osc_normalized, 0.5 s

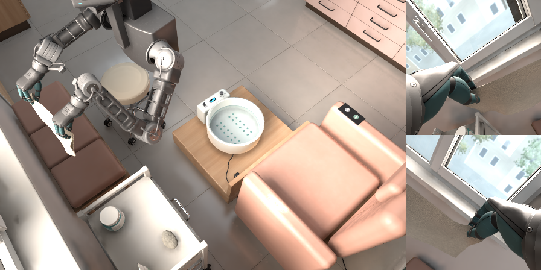R 574 -6 769, 37 1 -93, 93 3 37, 2, tips 15 34 126, 21 52 126, 4 50 126, -13 47 122. L 568 222 773, 36 1 -93, -93 -4 -37, 4, tips 15 -32 126, 21 -53 126, 3 -49 127, -13 -48 122. Base. Camera 611 1018 1796, -34 -35 -87, -70 72 -1

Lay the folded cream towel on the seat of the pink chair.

[0.000, 0.000, 0.000, 0.000, 0.000, 0.000, 1.00, 0.000, 0.000, 0.000, 0.000, 0.000, 0.000, 0.000, 0.000, 0.000, 0.000, 0.000, 0.000, 0.000, 0.000, 0.000, 0.000, 0.000, 0.000, 1.00, 0.000, 0.000, 0.000, 0.000, 0.000, 0.000, 0.000, 0.000, 0.000, 0.000, 0.000, 0.000, 0.023, 0.201, 0.275]
